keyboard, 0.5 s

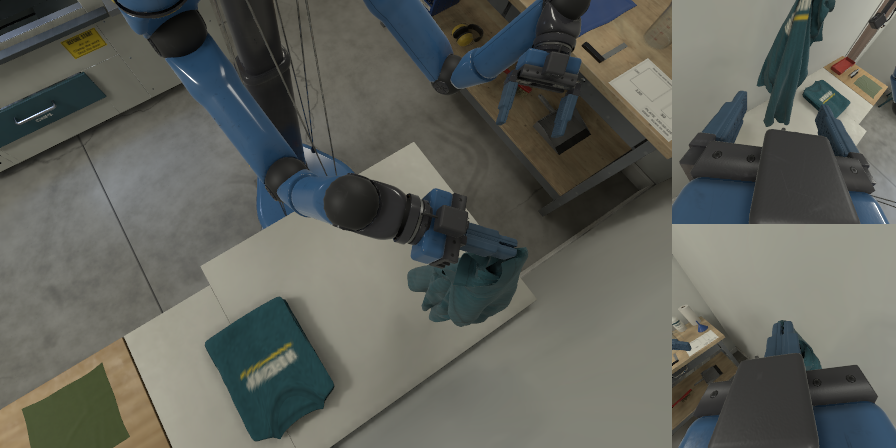R 234 501 122, 96 16 -24, -24 -2 -97, 3. L 363 599 383, -24 38 -89, -97 0 26, 94. Base. Camera 1243, 0 95 30, 100 0 0

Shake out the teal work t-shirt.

R> d10 f33 s9 i1 q19 j2 x2 L> d14 f37 w11 i2 q8
